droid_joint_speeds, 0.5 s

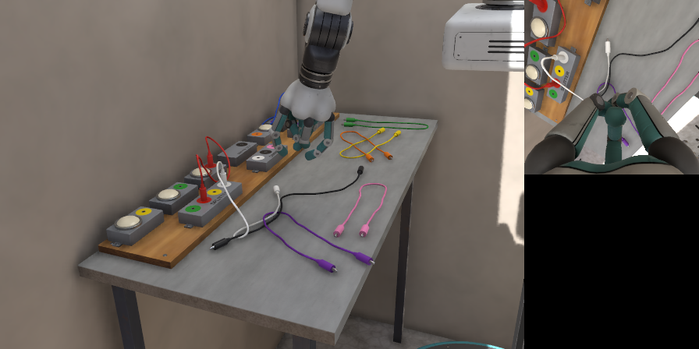R joints -38 35 131 -76 16 -40, 428 199 136, 30 -12 -95, -83 45 -32, 30, tips 0 20 116, -5 5 130, 15 22 147, 15 -16 87, -25 -8 147. Torso joints 884. Base. Camera 78 1074 473, 41 -83 -38, -91 -42 -5

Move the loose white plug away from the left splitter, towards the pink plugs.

[-0.04, 0.44, -0.52, 0.62, 0.44, -0.85, 0.80, 0.000, 0.000, 0.000, 0.000, 0.000, 0.000, 0.000, 0.000, 0.000, 0.000, 0.000, 0.000, 0.000, 0.000, 0.000, 0.000, 0.000, 0.000, 0.000]
